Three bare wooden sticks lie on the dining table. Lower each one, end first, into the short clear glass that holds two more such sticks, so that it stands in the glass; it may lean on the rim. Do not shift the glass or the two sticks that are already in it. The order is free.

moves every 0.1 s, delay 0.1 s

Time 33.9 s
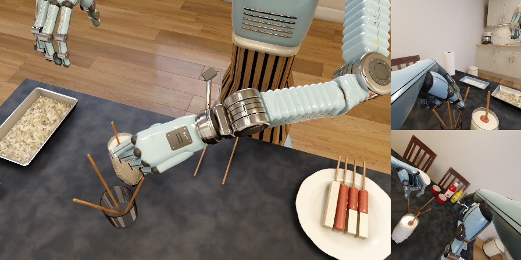C554 R445608390500600500468500405108t516523626i525655627m507655627r489656622l472656603e438586496 L476643348457581541583518553006t517433628i517391628m507429582r491437571l479439562e598626376

L535519522485511496500
L534520523484510496500
L534521524484510496500
L533522524485511496500
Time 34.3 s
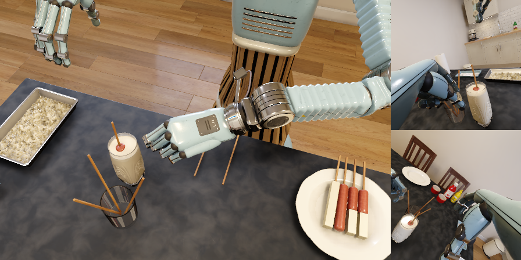C554 R445608390500600500468500405108t516523626i525655627m507655627r489656622l472656603e438586496 L491652357468591525591522535006t517433628i517391628m507429582r491437571l479439562e614628377

L532523524485511496500
L532523524484510496500
L532523525484510496500
L531524526485510496500
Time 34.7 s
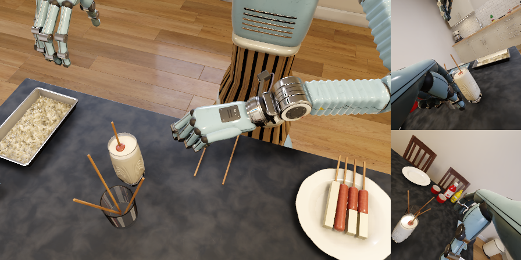C554 R445608390500600500468500405108t516523626i525655627m507655627r489656622l472656603e438586496 L505662367476597507596523516006t517433628i517391628m507429582r491437571l479439562e628630381

L530524526485510496500
L530524526484510496500
L529525527484510496500
L528525528485510496500
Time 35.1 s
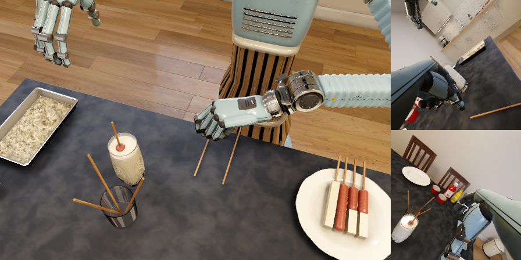C554 R445608390500600500468500405108t516523626i525655627m507655627r489656622l472656603e438586496 L518672378482597486598518497006t517433628i517391628m507429582r491437571l479439562e639632388

L528525529485510496500
L527525529485510496500
L525525529485509496500
L521523527486508497500
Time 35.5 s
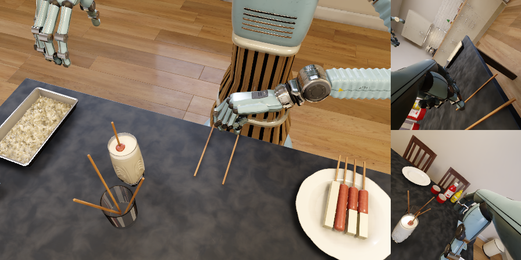C554 R445608390500600500468500405108t516523626i525655627m507655627r489656622l472656603e438586496 L530683390484593467597509479006t517433628i517391628m507429582r491437571l479439562e648636396

L517520525489507497500
L513517522492506497500
L509513518494504498500
L505507511
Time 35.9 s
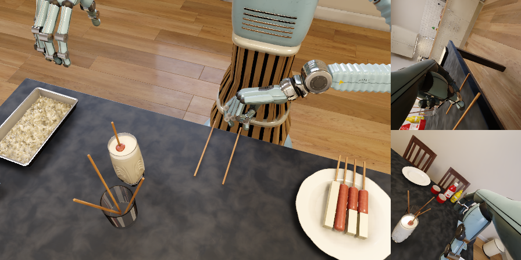C554 R445608390500600500468500405108t516523626i525655627m507655627r489656622l472656603e438586496 L537691400484587454595501469006t517433628i517391628m507429582r491437571l479439562e653640404

hold
hold
hold
hold
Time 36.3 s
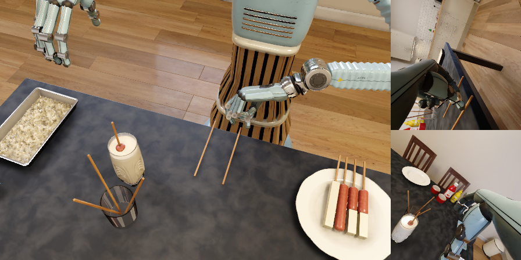C554 R445608390500600500468500405108t516523626i525655627m507655627r489656622l472656603e438586496 L537692402484587453595500469006t517433628i517391628m507429582r491437571l479439562e653641404

L500506500t499496500i500505500
L500512500t499493499
L500513501t499494498
L500512501i500505499
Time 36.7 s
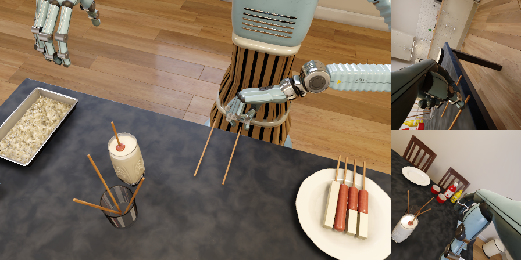C554 R445608390500600500468500405108t516523626i525655627m507655627r489656622l472656603e438586496 L537696402484587453595500469001t517429628i517394628m507430582r491437571l479439562e653642406

L501510500i500505500
L500507500i501505500
L500503500t499499500i501505500
Lt498504501i500505500
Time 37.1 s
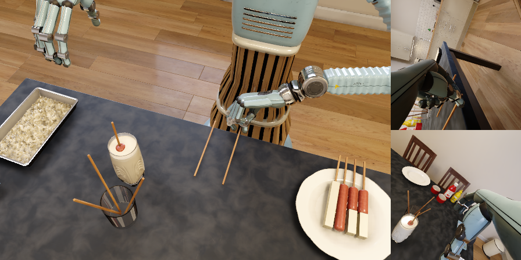C554 R445608390500600500468500405108t516523626i525655627m507655627r489656622l472656603e438586496 L537700402484587453595500469000t518424627i517398628m507432582r491437571l479439562e652644406

Li500505500
Li500505500
L500500500i501506499
Lt499496499i500501499
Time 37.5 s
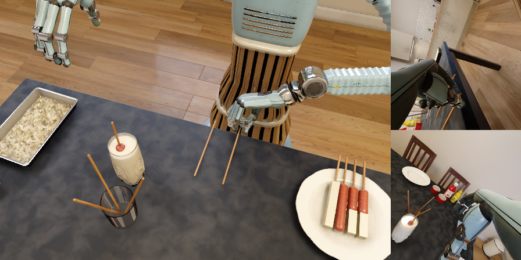C554 R445608390500600500468500405108t516523626i525655627m507655627r489656622l472656603e438586496 L537699402484587453595500469000t517430628i518402628m507432582r491437571l479439562e652644406

Lt500491498i501502499m500500497r500500498l501501498
Lt499496498i500503500m499500500r500499500l501501501
Lt499498499
Li500503501
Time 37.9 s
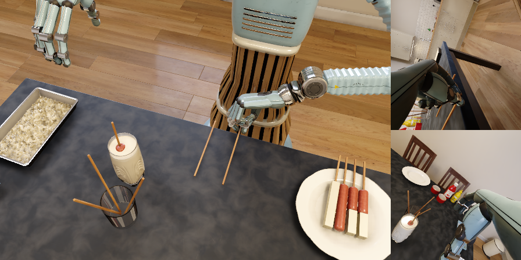C554 R445608390500600500468500405108t516523626i525655627m507655627r489656622l472656603e438586496 L537700402484587453595500469000t517425627i518404627m506431581r491437571l480440562e652644406

Lt499495500
Li500502500
Lt499496499m501500500
Lt499504501i500503499l500500499
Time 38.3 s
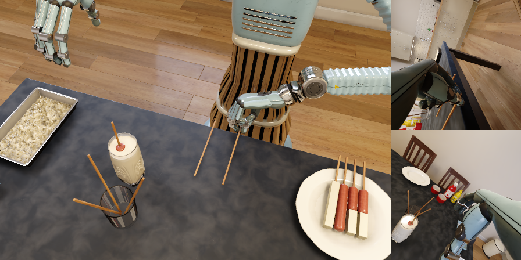C554 R445608390500600500468500405108t516523626i525655627m507655627r489656622l472656603e438586496 L537699402484587453595500469000t517424627i518405628m506430581r491437571l480440563e652644406

Lt499503500i500505498m501501496r499500497l500500497
Lr499501496l501500496
Lt499495497i500504499
Lm500501496r500500496l501500496
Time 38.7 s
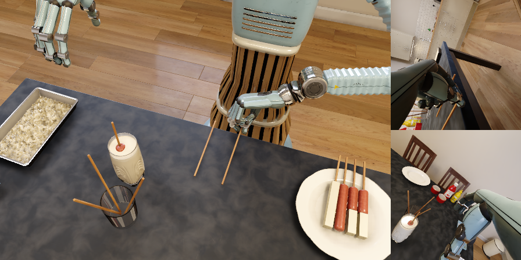C554 R445608390500600500468500405108t516523626i525655627m507655627r489656622l472656603e438586496 L537699402484587453595500469000t518427628i518407627m507430581r490438568l479439560e652644406

Li501507500r500500496
Lt498498499i501508499m501501496r500500496l501500497
Li501507499m501501496r500500497l501499497
Lm500501496r500499497
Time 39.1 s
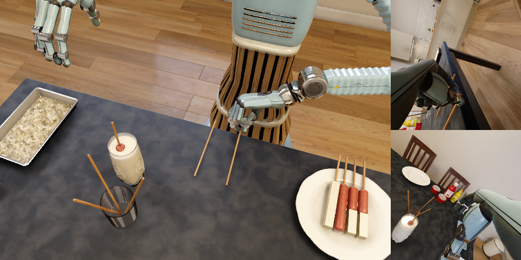C554 R445608390500600500468500405108t516523626i525655627m507655627r489656622l472656603e438586496 L537699402484587453595500469000t517426626i519409628m507432578r491438564l479439556e652644406

Lm500501496l500499498
hold
Lm500501496r499498498
hold
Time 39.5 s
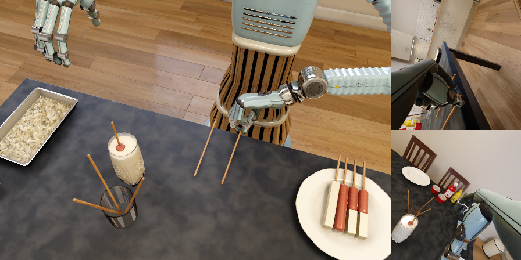C554 R445608390500600500468500405108t516523626i525655627m507655627r489656622l472656603e438586496 L537699402484587453595500469000t517427627i519410628m507432575r491437562l479438554e652644406

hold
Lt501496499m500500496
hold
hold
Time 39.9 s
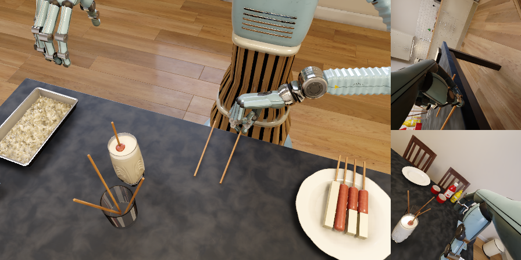C554 R445608390500600500468500405108t516523626i525655627m507655627r489656622l472656603e438586496 L537699402484587453595500469000t517427627i519410628m507431571r490436561l479438554e652644406

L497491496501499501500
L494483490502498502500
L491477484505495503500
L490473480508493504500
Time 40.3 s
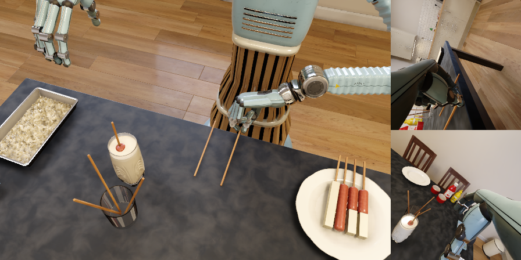C554 R445608390500600500468500405108t516523626i525655627m507655627r489656622l472656603e438586496 L535695399484588455596503471000t517427627i519410628m507431570r490436561l479438554e651641404

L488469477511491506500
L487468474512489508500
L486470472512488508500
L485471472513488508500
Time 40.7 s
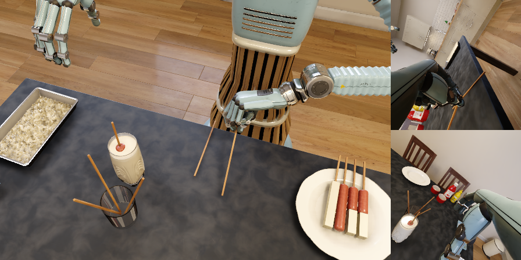C554 R445608390500600500468500405108t516523626i525655627m507655627r489656622l472656603e438586496 L530682389481592467598516487000t517427627i519410628m507431570r490436561l479438554e650638399

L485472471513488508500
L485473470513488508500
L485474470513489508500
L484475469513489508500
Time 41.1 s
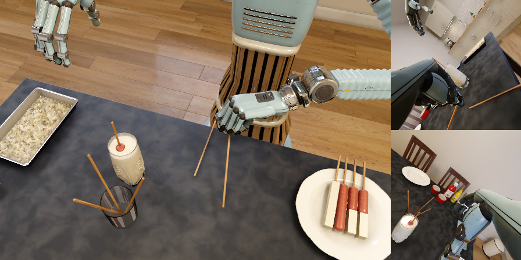C554 R445608390500600500468500405108t516523626i525655627m507655627r489656622l472656603e438586496 L523670376474595482596528509000t517427627i519410628m507431570r490436561l479438554e645638395

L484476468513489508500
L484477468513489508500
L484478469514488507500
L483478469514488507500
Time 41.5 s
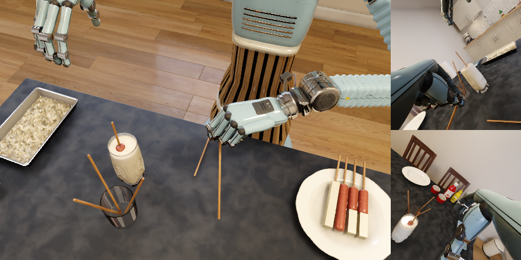C554 R445608390500600500468500405108t516523626i525655627m507655627r489656622l472656603e438586496 L516659363464593496588535531000t517427627i519410628m507431570r490436561l479438554e637640392

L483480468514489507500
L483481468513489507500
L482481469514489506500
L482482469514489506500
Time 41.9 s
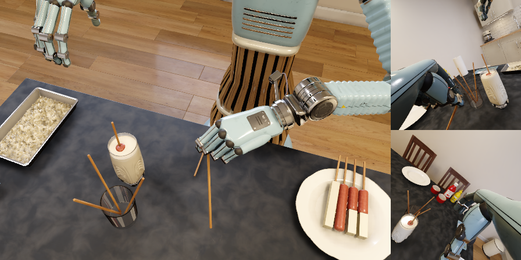C554 R445608390500600500468500405108t516523626i525655627m507655627r489656622l472656603e438586496 L509650349454588510578535552000t517427627i519410628m507431570r490436561l479438554e626642388

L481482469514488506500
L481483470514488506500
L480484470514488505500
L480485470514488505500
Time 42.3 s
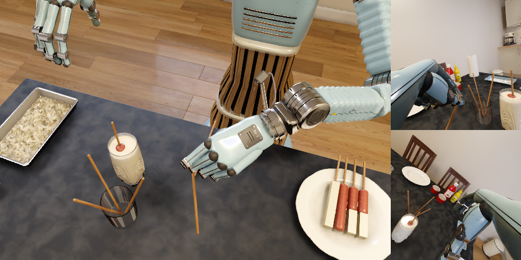C554 R445608390500600500468500405108t516523626i525655627m507655627r489656622l472656603e438586496 L500642336443580520564528571000t517427627i519410628m507431570r490436561l479438554e613641384

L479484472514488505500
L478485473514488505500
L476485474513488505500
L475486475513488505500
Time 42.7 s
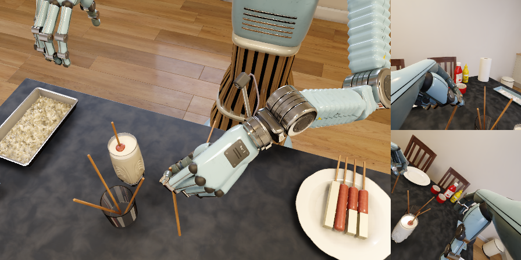C554 R445608390500600500468500405108t516523626i525655627m507655627r489656622l472656603e438586496 L490635323433569527549514586000t517427627i519410628m507431570r490436561l479438554e597637381

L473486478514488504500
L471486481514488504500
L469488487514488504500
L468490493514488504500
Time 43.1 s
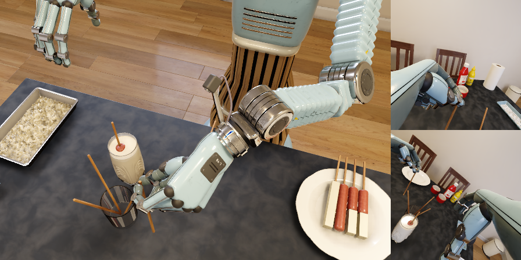C554 R445608390500600500468500405108t516523626i525655627m507655627r489656622l472656603e438586496 L478628314423558529534498594000t517427627i519410628m507431570r490436561l479438554e580628380

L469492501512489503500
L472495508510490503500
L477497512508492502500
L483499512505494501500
